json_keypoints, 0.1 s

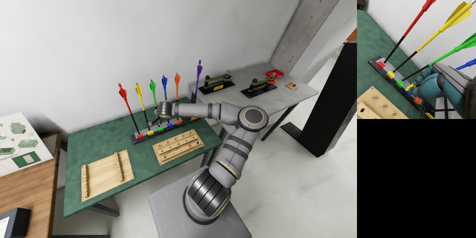R 488 14 238, 0 0 -100, 100 0 0, 0, tips 13 30 104, 13 47 106, 6 37 58. Base. Camera 9 125 825, 59 -28 -76, -43 -90 0
{"arm": {"points": [488.4, 14.4, 358.5, 478.4, 14.0, 238.5, 498.4, 14.0, 238.5], "thumb": [12.7, 30.4, 104.4], "index": [13.4, 47.3, 105.7], "middle": [5.6, 36.6, 57.5]}, "base": [0.0, 0.0, 0.000]}

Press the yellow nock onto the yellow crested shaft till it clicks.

{"arm": {"points": [494.5, 26.8, 425.4, 484.5, 26.7, 305.4, 505.1, 26.7, 305.4], "thumb": [12.9, 34.4, 103.4], "index": [13.6, 43.4, 104.5], "middle": [5.6, 36.6, 57.8]}}
